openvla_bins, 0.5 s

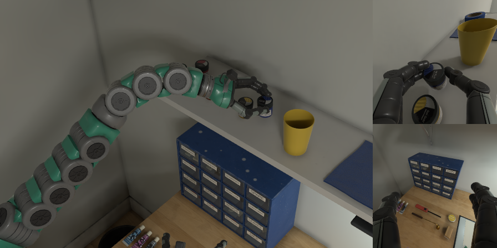R 19 297 1211, 31 -34 89, 95 12 -29, 126, tips 0 -75 146, 12 74 147, -12 74 147. L 203 -59 1275, 95 24 18, -13 87 -48, 30, tips 0 25 146, 12 -17 145, -12 -27 147. Camera 2204, -5 -74 -67

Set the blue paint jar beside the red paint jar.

128 128 128 128 128 128 255 128 128 128 128 128 128 128 128 128 125 90 168 126 101 92 33 128 126 127 128 128 128 128 129 127
